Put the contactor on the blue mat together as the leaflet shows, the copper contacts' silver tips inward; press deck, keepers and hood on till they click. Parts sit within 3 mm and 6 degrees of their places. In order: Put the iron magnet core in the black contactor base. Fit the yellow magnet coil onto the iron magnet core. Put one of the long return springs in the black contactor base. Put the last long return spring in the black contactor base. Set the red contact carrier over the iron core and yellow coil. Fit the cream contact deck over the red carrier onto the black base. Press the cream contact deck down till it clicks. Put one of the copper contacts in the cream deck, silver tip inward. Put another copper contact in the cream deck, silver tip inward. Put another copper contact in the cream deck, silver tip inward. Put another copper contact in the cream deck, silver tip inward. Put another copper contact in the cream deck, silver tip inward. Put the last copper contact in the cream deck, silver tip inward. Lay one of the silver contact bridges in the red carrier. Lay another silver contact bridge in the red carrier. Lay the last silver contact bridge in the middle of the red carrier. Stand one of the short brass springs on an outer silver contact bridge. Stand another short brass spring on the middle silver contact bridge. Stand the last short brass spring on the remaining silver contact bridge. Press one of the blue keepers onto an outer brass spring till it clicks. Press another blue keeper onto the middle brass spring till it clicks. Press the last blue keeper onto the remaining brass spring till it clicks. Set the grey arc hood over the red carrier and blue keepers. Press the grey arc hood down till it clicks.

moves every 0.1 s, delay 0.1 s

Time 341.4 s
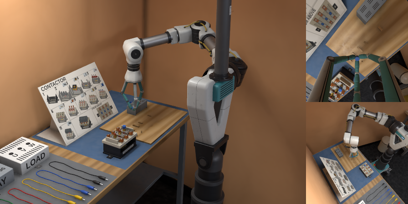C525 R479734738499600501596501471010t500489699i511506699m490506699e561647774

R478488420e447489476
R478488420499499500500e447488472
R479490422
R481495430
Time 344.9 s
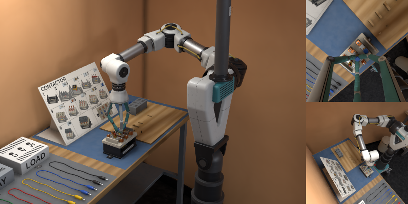C525 R466739691500600500596500473009t500491699i511506699m491506699e524646755

R500497499
R500496499
hold
hold
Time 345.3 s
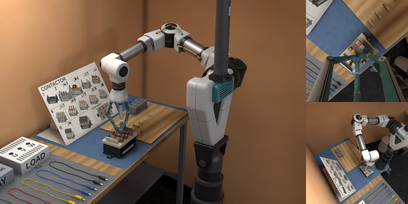C525 R466738691500600500596500474009t500490699i511506699m491506699e525646755

hold
Rt500513495i482490492m517489492
Rt500499500i500500501m500500501
Ri501500500m499500500
Rt500499500i501501500m499501500
Rt500499500i501501499m499501499
Rt500498499i502501499m498501499
Rt500498500
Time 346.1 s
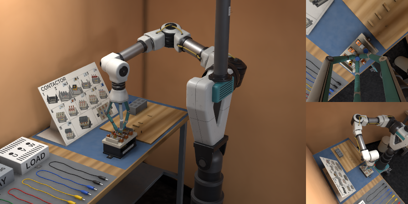C525 R466738691500600500596500473017t500487698i514508699m488508699e525645755

Rt500498500i501500500
R501493499t500494501i503502501m496502501
R501482500500501500500m495502501
R501475508500502500500t500496500
R501475519500503499500t500498500i501501500
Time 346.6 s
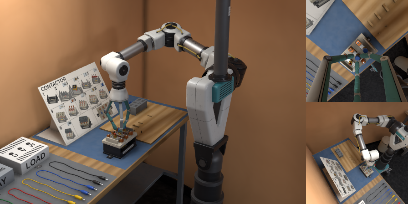C525 R466734691500600500596500473026t500481699i517510700m483510699e526643755

R502484537499505499500e525494517
R503495555499505498500
R504504569499506499500
R504510577500505499500
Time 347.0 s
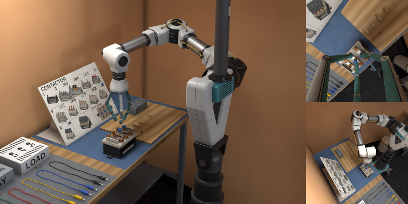C525 R467730705501600499595498468028t500480699i517510700m482511700e536643762

R504511580500505499500
R504512580500505498500
R505511580500505498500
R505512579500505498500
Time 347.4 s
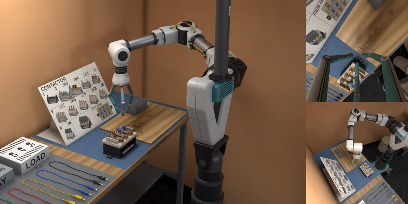C525 R468733729503600498593497463028t500480699i517510700m482511700e545647768

R504511579500505499500e523512511
R504511579500506499500e518511508
R504511580500506499500e513512506
R505511580500506499500e506513504
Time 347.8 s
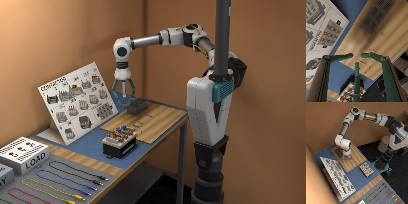C525 R469738756504600497590495458028t500480699i517510700m482511700e553651772

R505511580501505499500e500513501
R505511580501505499500
R504511579501505499500
R505512578501505499500
